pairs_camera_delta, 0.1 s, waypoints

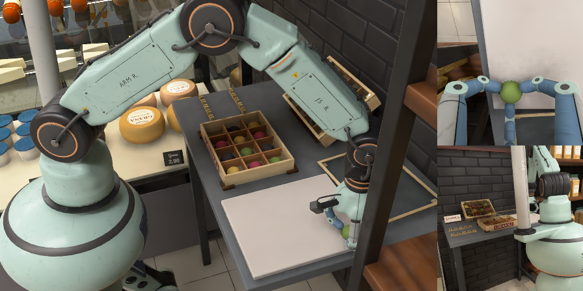R 284 192 915, 7 79 61, 24 -61 76, 35, tips 0 -25 132, 22 13 132, -23 13 132. Base. Camera 732, -7 -79 -61

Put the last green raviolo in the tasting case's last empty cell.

position x=+0 y=+0 z=+0 rotation rx=+0.1 ry=+0.4 rz=+0.2 grip=-15 thumb thumb_x=+0 thumb_y=+4 thumb_z=-3 index index_x=-8 index_y=-5 index_z=-4 middle middle_x=+8 middle_y=-4 middle_z=-4 | base forward=+0 left=+0 turn_left=+0.0
